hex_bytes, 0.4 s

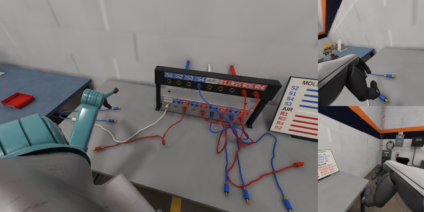R 588 384 -142, 29 70 65, 95 -25 -16, 17, tips 17 24 106, 17 69 108, 6 43 74. L -282 475 541, 17 91 38, 75 13 -65, 14, tips 17 -26 107, 17 -67 107, 6 -43 74. Base. Head 42 42. Camera 1449, 0 67 74, 100 0 0

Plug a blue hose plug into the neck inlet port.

800800800800800800D30800800800800800800800800800780779868658899B16DB2800800800800800800800800800800800800800800
